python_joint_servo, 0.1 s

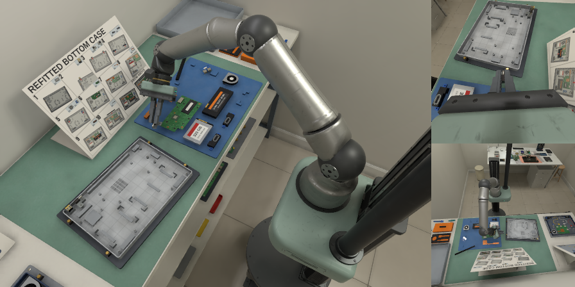R joints 17 50 11 77 35 76 52, 620 48 97, -16 71 -68, 97 23 2, 7. Torso joints 518. Base. Camera 134 537 891, 26 -51 -82, -88 -47 1
arm.servo_j([0.300, 0.876, 0.201, 1.343, 0.617, 1.326, 0.903])
arm.gripper.move(0.007)
torso.move(0.518)
base.move(0.000, 0.000, 0.000)

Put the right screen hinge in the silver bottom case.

arm.servo_j([0.284, 0.880, 0.240, 1.431, 0.790, 1.140, 0.981])
arm.gripper.move(0.000)
